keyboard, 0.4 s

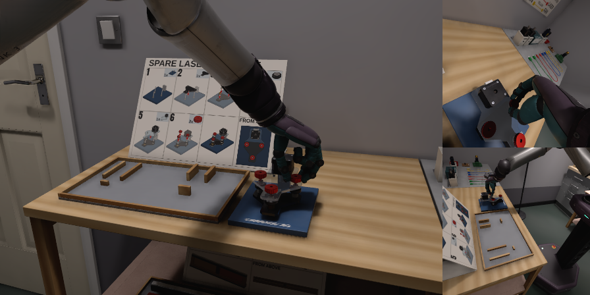R 141 310 708, 0 100 0, 99 0 11, 16, tips 15 31 124, 23 61 125, 6 62 125, -9 41 58, -21 40 53. Camera 388, -1 33 94, 100 2 0

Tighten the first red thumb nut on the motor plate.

> e12 x15 ring 0 1 -1 little 0 1 -2
